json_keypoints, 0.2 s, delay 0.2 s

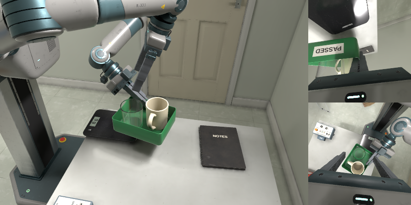R 579 -204 298, -37 -7 -93, -19 98 0, 112. L 595 -122 125, 76 -17 -63, 23 97 1, 3. Camera 754 -859 700, -15 79 -60, 98 19 0
{"right": {"points": [623.1, -195.7, 408.8, 591.3, -268.9, 297.6, 565.8, -139.6, 297.8]}, "left": {"points": [503.4, -101.3, 200.1, 597.4, -111.0, 125.2, 592.1, -133.0, 124.9]}}

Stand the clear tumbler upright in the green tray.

{"right": {"points": [638.0, -191.8, 453.9, 606.4, -266.9, 343.1, 580.3, -134.8, 342.8]}, "left": {"points": [502.5, -100.0, 201.5, 596.6, -112.1, 127.2, 591.8, -132.0, 127.2]}}
